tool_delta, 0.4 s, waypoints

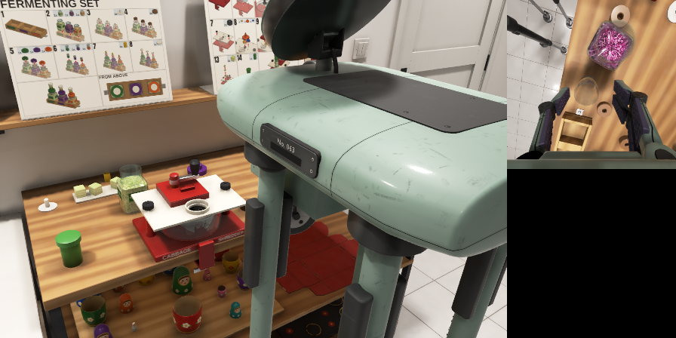R 162 489 1099, -7 99 -8, -74 0 67, 72. Base. Camera 632, 1 44 90, 100 -3 0

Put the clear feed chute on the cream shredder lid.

R479491510499499503500
